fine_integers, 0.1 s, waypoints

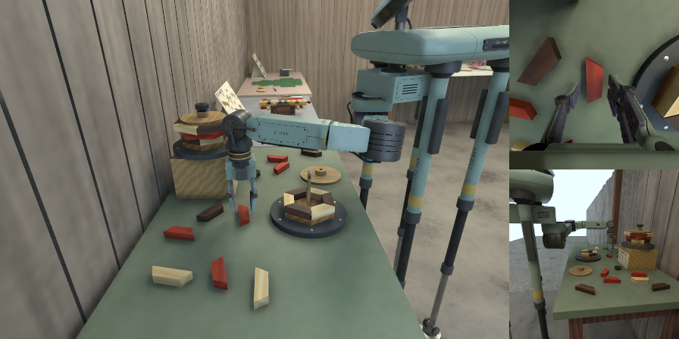R 710 105 51, 0 0 -100, -99 17 0, 47. Base. Camera 882 895 531, -24 -88 -42, -96 28 -4
71013,10530,5076,-20230,24007,0,4706,0,0,0

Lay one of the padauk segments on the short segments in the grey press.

70980,10549,3115,-20158,24062,-45,4707,-12,-4,0
